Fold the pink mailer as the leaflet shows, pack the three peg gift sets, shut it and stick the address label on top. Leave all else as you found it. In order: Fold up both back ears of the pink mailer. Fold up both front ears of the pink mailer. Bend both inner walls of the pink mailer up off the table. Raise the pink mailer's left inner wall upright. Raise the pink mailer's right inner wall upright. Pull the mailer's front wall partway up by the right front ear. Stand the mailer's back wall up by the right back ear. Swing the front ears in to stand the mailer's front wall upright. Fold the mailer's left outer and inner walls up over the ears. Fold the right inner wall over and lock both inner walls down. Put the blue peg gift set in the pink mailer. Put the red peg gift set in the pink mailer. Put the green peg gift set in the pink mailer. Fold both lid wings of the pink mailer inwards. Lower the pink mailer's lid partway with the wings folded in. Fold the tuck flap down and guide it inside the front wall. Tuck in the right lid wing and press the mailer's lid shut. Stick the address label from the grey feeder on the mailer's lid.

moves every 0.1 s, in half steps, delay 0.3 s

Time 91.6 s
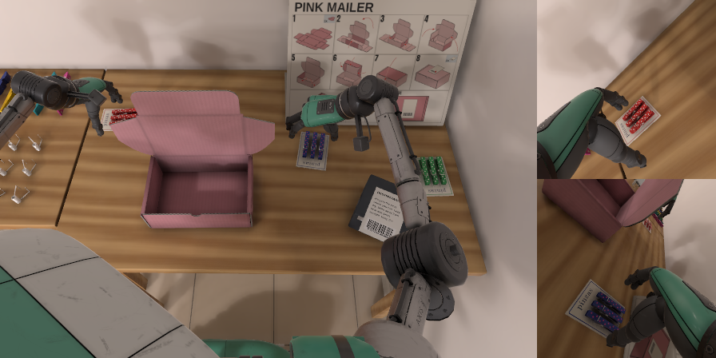C560 R532683384503598520401500516088t515495625i523598625m506598625r490540566l478539560e560633292 L405679400501600499491499400088t515504624i524400625m507402625r490460566l479461560e375628296

L502500504
hold
hold
hold
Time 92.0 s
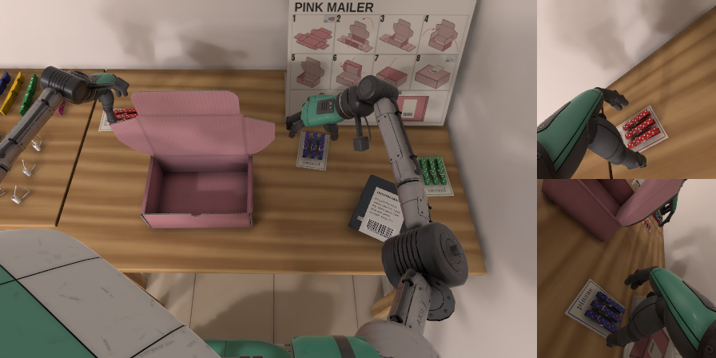C560 R532683384503598520401500516088t515495625i523598625m506598625r490540566l478539560e561633292 L406682406500600500503500400088t515505624i524401625m506402625r490460566l479461560e382628300

hold
R500496500
hold
hold
hold
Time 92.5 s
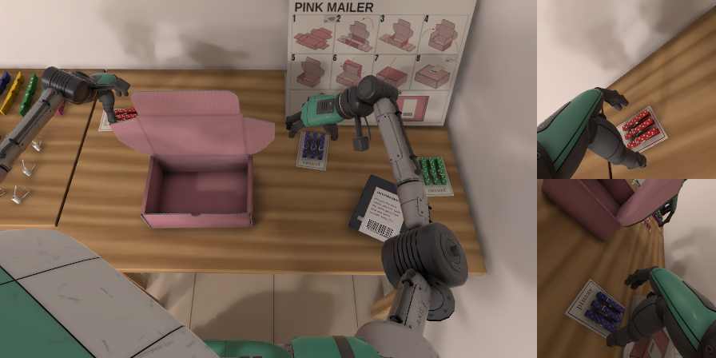C560 R532683384503598520401500516088t515495625i523598625m506598625r490540566l478539560e561633292 L406682406500600500502500400088t515505624i524401625m506402625r490460566l479461560e382628300

R503522500500502500500t500503500i500496500m500496500 L500518500t500495500i500505500m500504500e503498503
R507544501t500504500i500495500m500495500 L500536500t500494500i500506500m500505500
R509558502500504500500t500504500i500495500m500495500 L502546501i500506500
R507552504t500504500i500495500m500495500 L502544501t500495500i500506500m500505500
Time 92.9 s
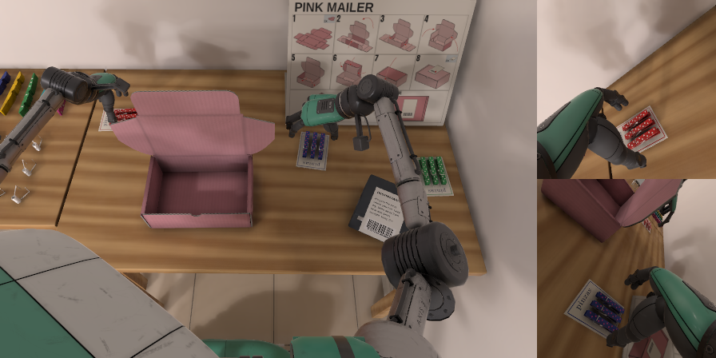C560 R532684384503598520401500517087t515496625i523597625m506597625r490540566l478539560e560633292 L406683406500600500502500400086t515504624i524402625m506402625r490460566l479461560e382628300

R504534501t500504500i500495500m500495500 L500528500500498500500t500494500i500506500m500505500
Ri500495500m500495500 Li500506500m500505500
Rt500504500i500495500m500495500 Lt500495500i500506500m500505500
Ri500495500m500495500 Lt500495500i500506500m500505500
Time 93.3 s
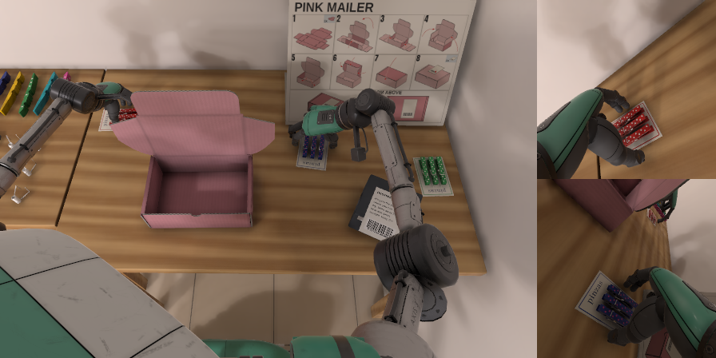C560 R534694384504598520402500518075t515501625i523591625m506591625r490540566l478539560e558636292 L406691406500600500503500400072t515497624i524411625m506409625r490460566l479461560e385630300

Rt500503500i500495500m500495500 Lt500495500i500506500m500505500
Rt500504500i500495500m500495500 Lt500495500i500506500m500505500
Ri500494500m500495500 Lt500495500i500505500m500505500
Rt500504500m500495500 Lt500496500i500505500m500505500
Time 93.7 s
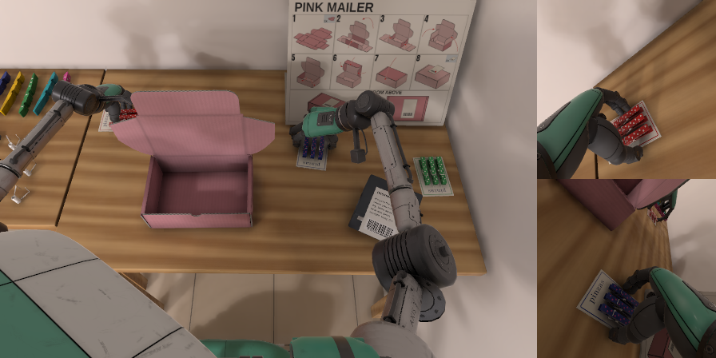C560 R534694384504598520402500518067t515504625i523587625m506585625r490540566l478539560e558636292 L406691406500600500503500400059t515491624i524418625m506415625r490460566l479461560e385630300

Rt500504500i501495500m500495500 Lt500496500i500505500m500505500
R500502500501500498500t500504500i501495500m500495500 Lt500501500i500500501m500505500
Rt500504500i500495500m500495500 Li500499500m500505500
Rt500504500i500495500m500495500 Lt500496500i500502500m500502500
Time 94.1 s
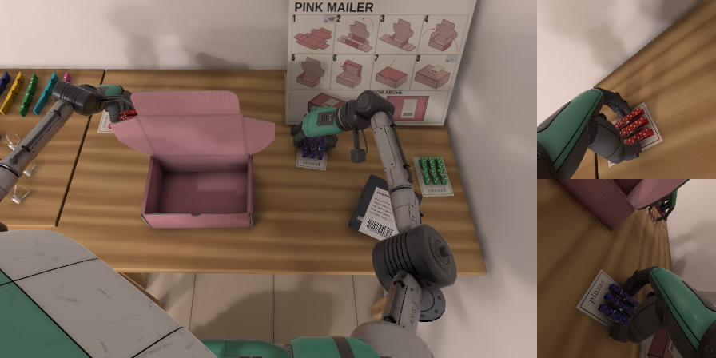C560 R534694384504598520402500518059t515507625i523583625m506579625r490540566l478539560e558636292 L406691406500600500503500400050t515487624i524422625m506420625r490460566l479461560e385630300

Rt500499500i500495500m501500500 Lt501486499i499507499m500504499r500500498l500500498
Ri500495500m500501500 Lt501477497i499510499m500507498r500500497
Ri500495500 Lt501477496i499510498m500509497l500500497
R503500500i500495500 L500496500t501477496i499512498m500511497r500500497l501500497
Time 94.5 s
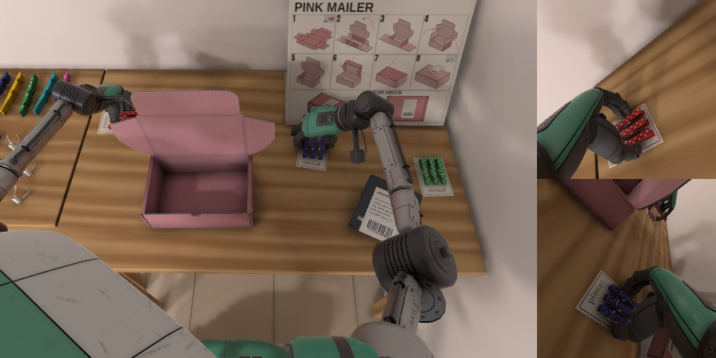C560 R533694384504598521402500518053t515510625i524580625m506576626r490540566l478539560e558636292 L406691406500600500503500400048t515487624i524424625m506423626r490460565l479461559e385630300

R504482498 L500478500i499513498m500512497r500500497
R504458495500502500500t500504500i500499500m500498500 L498458496l501499498
R497436479500510500500t501514499i499496499m500494498r500500498l501500498e546490471 L493440471i499512498r500500497l500500498
R490432453500520500500t501522498i499492499m500490498r500500497l501500497 L484438439
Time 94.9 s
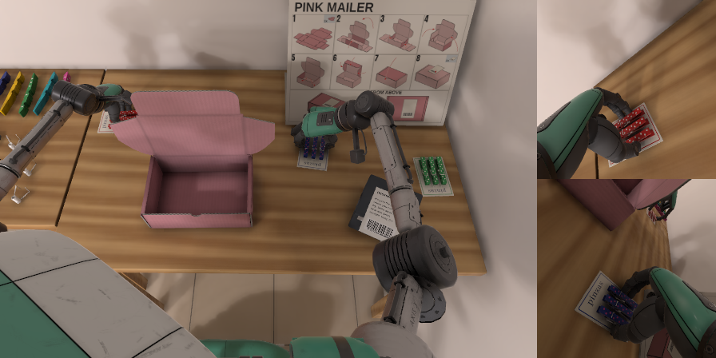C560 R534693384504598521402500518054t515508625i524577625m506577625r490540566l478539560e558636291 L406690406500600500503500400046t515485625i524424625m506423625r490460562l479461556e385630300

R483442420498530499500t502523497i499489498m500491497 L476446411500502500500t502476495m500511497r500499497l500500498
R478456400500538500500t502523497i499486498m500490498r500500497l501500497 L472456400
R469464388499546502500m500489498r500500497 L470464390e407482421
R457464380499554502500l501500498 L469462382r499499499l500499498e411470414
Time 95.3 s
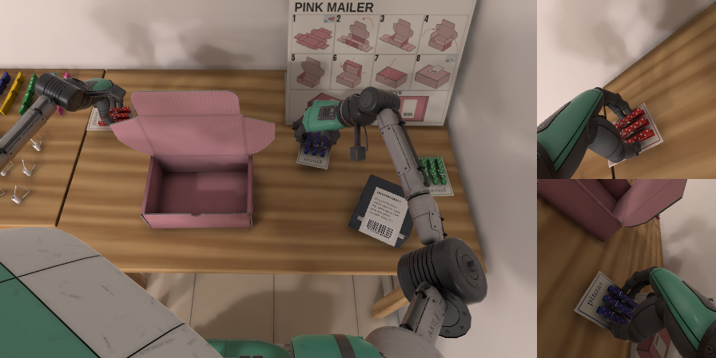C560 R533682379506598521404500528050t515511624i524579625m506574625r490540564l479539558e566635286 L404680399500600501503501400046t515485625i524425625m506424625r490460559l479460554e376629296

R433466391496560502500m499490497r500500497l500500498 L470462375e416460408
R403472413497564503500 L470462375497502497500
R381480449499564502500r500501497l500500498 L480474391r500499499l500499499
R368486483499562502500 L495486417497502500500
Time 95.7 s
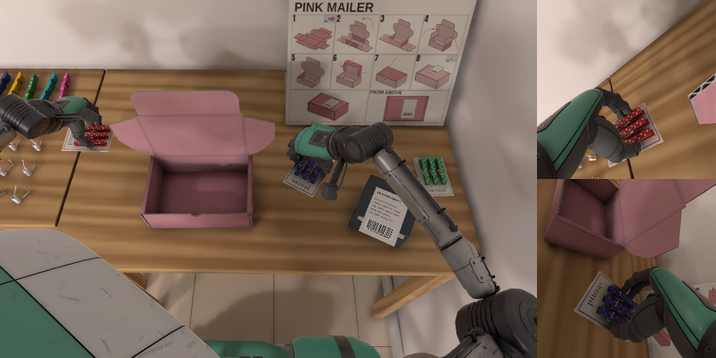C560 R527674356514597518419501558049t515511625i524578626m507573625r490540561l479539555e583632266 L398671376499600501503501400046t515485625i524425625m506424625r490459557l479460552e357626280

R363492504499558502500r500501498l500501498 L503496450497502500500
R362498511500556500500 L504500480
R360498510500554500500 L501500496
R362496509500554500500r500501499l500501499
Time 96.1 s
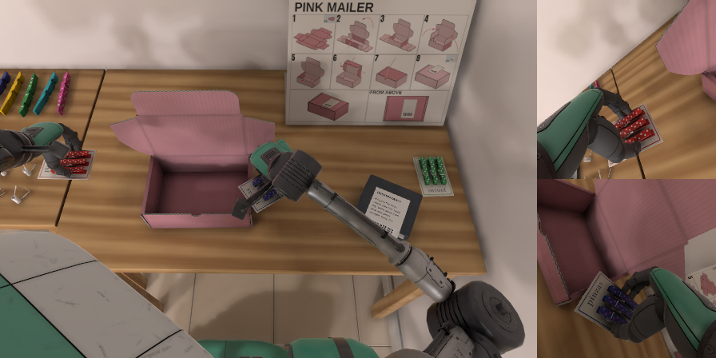C560 R502670347518598510451500587049t515511625i524578626m506573625r490541558l479539553e576639271 L395667356500600501502501400046t515485625i524425625m506424625r490458556l478458551e345617263

R380496506500546500500
R407498505501534498500
R445500503501522498500r499502499l500501500
R476498501
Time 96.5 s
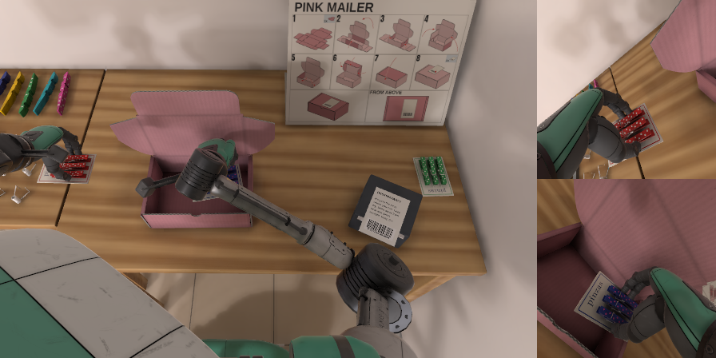C560 R475670349521598502486500599049t515511625i524578626m506573625r490541557l478541551e545649288 L395667355500600500501500400046t515485625i524425625m506424625r490458556l478458551e344616262

hold
hold
R501504498
R500522500
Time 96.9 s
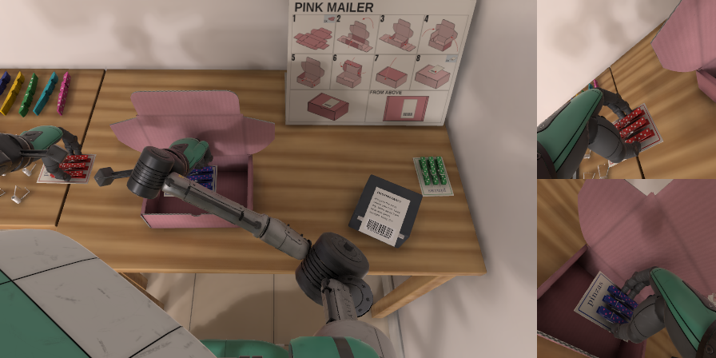C560 R465670349522598500500500600049t515511625i524578626m506573625r490543556l478542551e529649293 L395667355500600500501500400046t515485625i524425625m506424625r490458556l478458551e344616262

R499544502499498502500
R499562502
R499568502500500503500e511516483
R497570500
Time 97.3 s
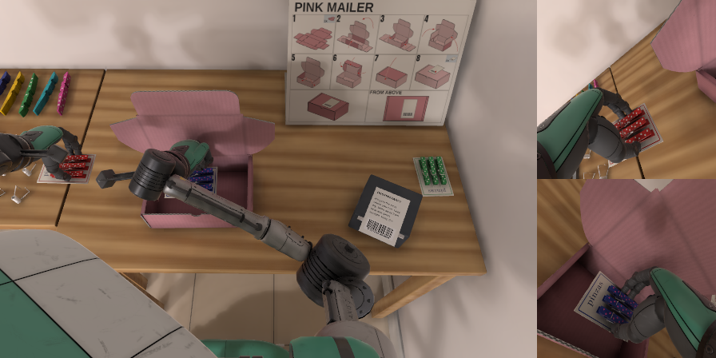C560 R465674349521598500499500600049t515511625i524578626m506573625r489543556l478542551e529651291 L395667355500600500501500400046t515485625i524425625m506424625r490458556l478458551e344616262

R497562500
R500548500
R500532500
R500516500
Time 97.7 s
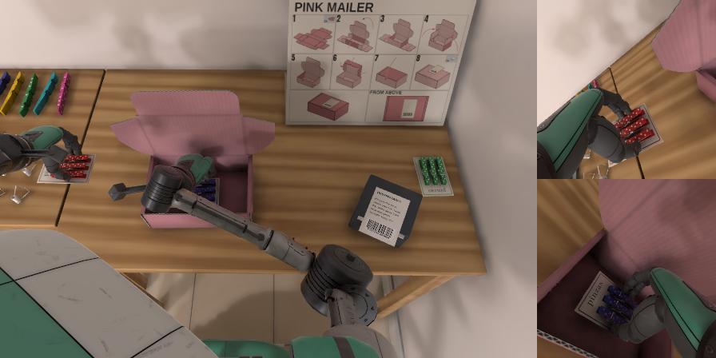C560 R464687349521598500499500600049t515511625i524578626m506573625r489543556l478542551e531653289 L395667355500600500501500400046t515485625i524425625m506424625r490458556l478458551e344616262

hold
R501502498
hold
Rt501518498i500490499m500493498
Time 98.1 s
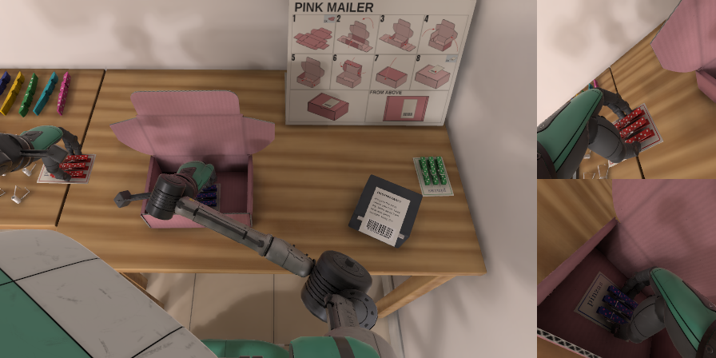C560 R464692349520598500499500600049t515511625i523578626m506573625r489543556l478542551e531655287 L395667355500600500501500400046t515485625i524425625m506424625r490458556l478458551e344616262

R502500501t500506500i500497500m500497500
R502498501t500499500i500501500m500501500
Rt500498500i500502500m500501500
R500494500t500498500i500503500m500502500
R501476498t500498500i500503500m500502500
R501452498t500495500i500506500m500507500r500499501l500499501
R501422498t500493500i500509500m500514500r500499502l500500503
R504406498t501496500i500507500m500512500r500498506l500499504e496474526 L503500497
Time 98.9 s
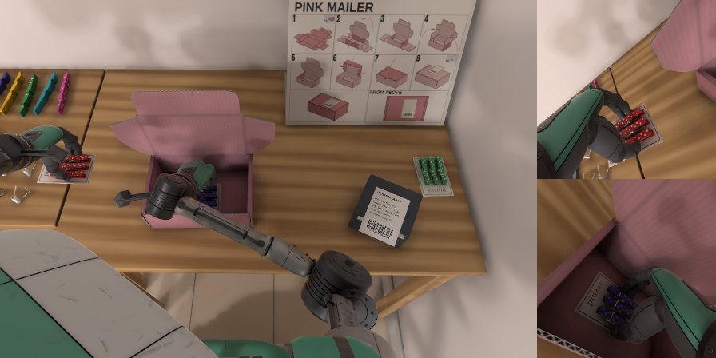C560 R464692349520598500499500600054t514509625i524580626m506575625r489543556l478542551e531655287 L395667355500600500501500400046t515485625i524425625m506424625r490458556l478458551e344616262

R523412498500506500500t501499500r500499504l502497504e508474522 L520500488
R548434499502514501500r500499506l501498505e524484512 L545500475
R587458500502526504500r500499505 L578500464t503477495m499511497r500499499
R617474502502534504500 L603500459
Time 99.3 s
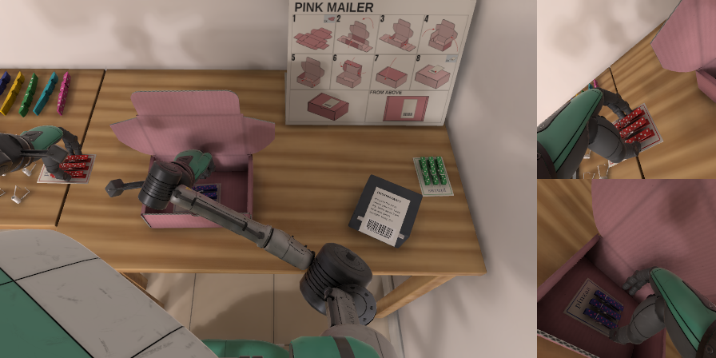C560 R465676349520598500499500600070t515503625i524589626m506588625r490541559l478541554e531650291 L396667355500600500501500400046t515485625i524425625m506424625r490458556l478458551e344616262

R632484502502538504500l501500502 L618500466
R634486503503540503500r500500501 L617504479e551546567
R634488503503540503500 L613506493
R635486504505540504500e571490466 L611504502
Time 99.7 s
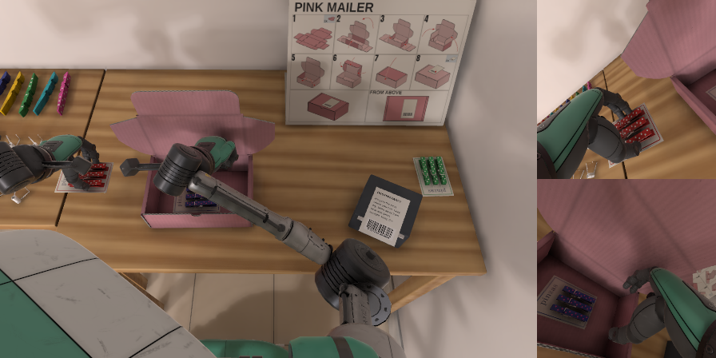C560 R483668349517598498518498598070t515504625i524589626m506589625r490540565l478539558e543651288 L412667348500600500501500400046t516485624i524425625m506424625r490457556l478458551e348623268

R634490506505540504500e569488464 L608506505
R636492510503540503500 L607506507
R633496516503540503500 L606506508
R632498520503540503500 L604508507
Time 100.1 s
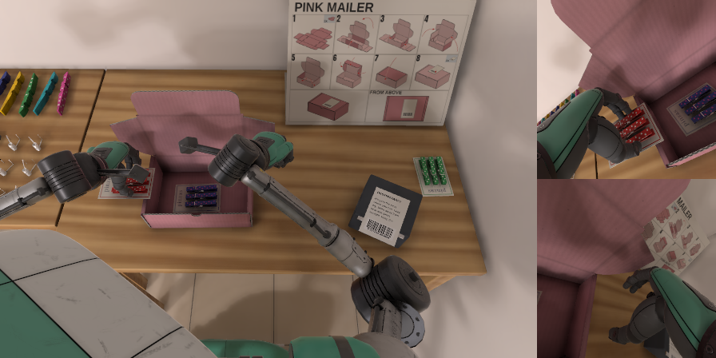C560 R507665350514599497541497591070t515504625i524589626m506589625r490540566l479539560e553650282 L432668346500600500501500400046t516485624i524425625m506424625r490457556l478458550e358630279

R631500522505540504500 L593512508e579514543
R631502525505540504500 L576520506t501477496
R631502525505540504500 L544540503
R631502525505540504500e526480491 L518564500
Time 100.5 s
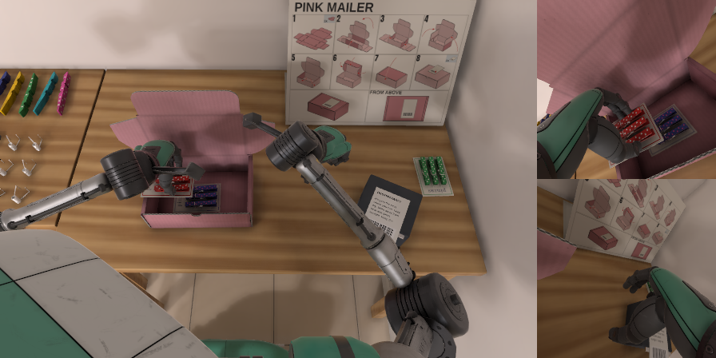C560 R538664353510599496568496573070t515504625i524589626m506589625r490540566l479539560e566647274 L456670348500600500501500400046t516485624i524425625m506424625r490457556l478458550e380637294

R630502523505538504500e523478498 L501572498
R630502526505540504500e516478506 L498566499
R628512525505540504500 L497550500
R626522525505542504500 L500534500t500476496m500510498
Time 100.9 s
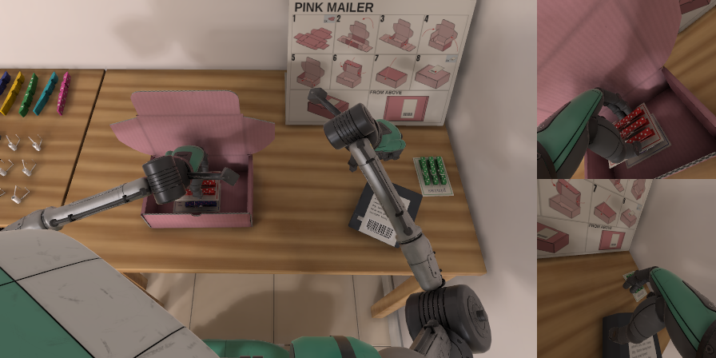C560 R565665358506600497586497552070t515504625i524589626m506589625r490540566l479539560e572643272 L465679349499600500501500400046t516485624i524425625m506424625r490457556l478458550e385641294

R610552525505542504500 L498518499
R589578525505540504500 L498518499
R561582520503532503500
R540564515503522500500
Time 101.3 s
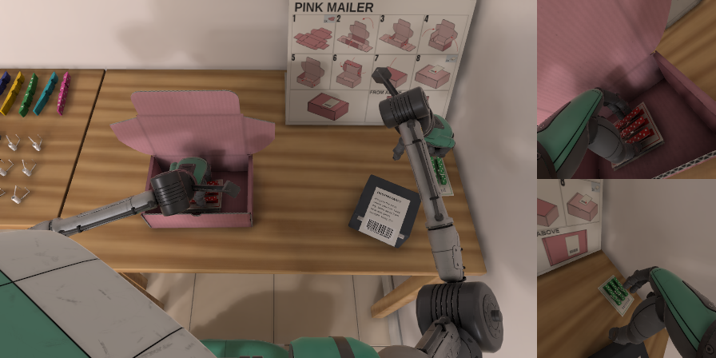C560 R587667362502600498596499529070t515504625i524589626m506589625r490540566l479539560e572641274 L465686349500600501501501400046t515486624i524425625m506424625r490457556l478458550e385643292

R518534510501512498500
R503514505
hold
hold
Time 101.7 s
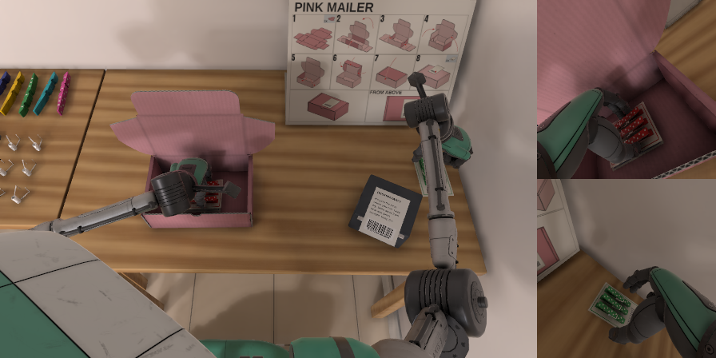C560 R603682365499600500600501505070t515504625i524589626m506589625r490540566l479539560e568641280 L465687349500600501501501400047t514486624i524425625m506424625r490457556l478458550e385643292

R499500502
hold
R507504501 L498512499t501488499i499506500m500505499
R520514498500502500500 L497508500t500501500i500501500m500501500
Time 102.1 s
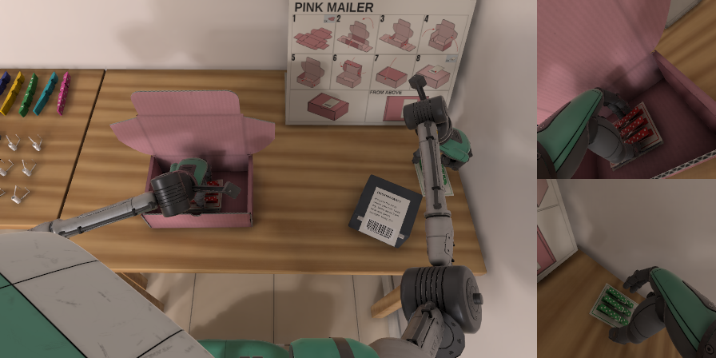C560 R602683365500600500600500504070t515504625i524589626m506589625r490540566l479539560e567641280 L465687349500600501501501400047t514486624i524425625m506424625r490457556l478458550e385643292

R523526498 L497504500i500499500m500499500
R515536497 L498500499t500501500i500498500m500498500
R506538500 L498490499t500501500i500497500m500497500
R500536500 L498474499t500502500i500497500m500497500
